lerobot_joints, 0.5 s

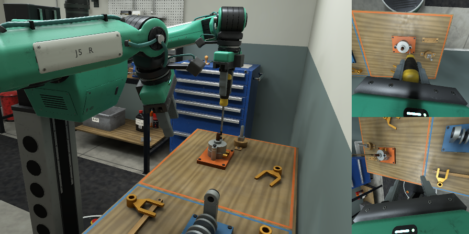R joints 99 71 -86 131 103 -73 56, 448 -232 193, 16 39 -91, 11 -92 -38, 52. L joints 106 25 -91 101 -76 92 61, 539 41 218, 2 -1 -100, 27 96 0, 29. Torso joints 606. Base. Camera 616 -777 398, -26 91 -32, 96 29 4
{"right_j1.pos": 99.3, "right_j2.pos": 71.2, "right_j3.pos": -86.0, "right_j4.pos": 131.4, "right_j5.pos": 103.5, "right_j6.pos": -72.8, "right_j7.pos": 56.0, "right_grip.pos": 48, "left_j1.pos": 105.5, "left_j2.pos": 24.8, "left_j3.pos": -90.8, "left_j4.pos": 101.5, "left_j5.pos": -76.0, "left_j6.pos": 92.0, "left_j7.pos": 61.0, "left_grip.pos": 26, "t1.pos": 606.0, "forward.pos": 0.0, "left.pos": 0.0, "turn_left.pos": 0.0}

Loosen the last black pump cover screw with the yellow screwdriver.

{"right_j1.pos": 99.2, "right_j2.pos": 71.2, "right_j3.pos": -86.0, "right_j4.pos": 131.4, "right_j5.pos": 103.4, "right_j6.pos": -72.7, "right_j7.pos": 56.0, "right_grip.pos": 48, "left_j1.pos": 101.3, "left_j2.pos": 25.1, "left_j3.pos": -85.7, "left_j4.pos": 101.4, "left_j5.pos": -78.2, "left_j6.pos": 95.3, "left_j7.pos": -8.4, "left_grip.pos": 0, "t1.pos": 606.5, "forward.pos": 0.0, "left.pos": 0.1, "turn_left.pos": 0.0}
